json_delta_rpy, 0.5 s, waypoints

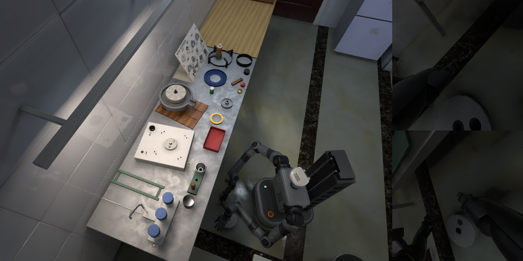R 489 -19 193, 4 99 -10, 46 -11 -88, 28, tips 58 103 74, 33 142 97, 6 153 102, -22 144 97. L 533 112 106, -13 -22 -97, -57 -78 25, 28, tips 57 -103 74, 33 -143 96, 6 -152 102, -22 -145 97. Base. Camera 785 548 2293, -2 -53 -85, -100 3 0

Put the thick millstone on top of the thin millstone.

{"right": {"position": {"x": -6.3, "y": 30.3, "z": 0.4}, "rotation": {"roll": -0.5, "pitch": 2.6, "yaw": -1.3}, "thumb": {"thumb_x": 0.1, "thumb_y": -0.1, "thumb_z": 0.0}, "index": {"index_x": 0.3, "index_y": 0.0, "index_z": 0.0}, "ring": {"ring_x": 0.3, "ring_y": -0.6, "ring_z": 0.5}}, "left": {"position": {"x": -28.8, "y": 22.8, "z": 37.2}, "rotation": {"roll": -28.9, "pitch": 6.7, "yaw": 12.2}, "grip": 0.30, "thumb": {"thumb_x": 0.1, "thumb_y": 0.1, "thumb_z": 0.0}, "index": {"index_x": 0.0, "index_y": -1.1, "index_z": -0.5}, "middle": {"middle_x": 0.0, "middle_y": -0.1, "middle_z": -0.2}, "ring": {"ring_x": 0.1, "ring_y": 0.9, "ring_z": 0.7}}}
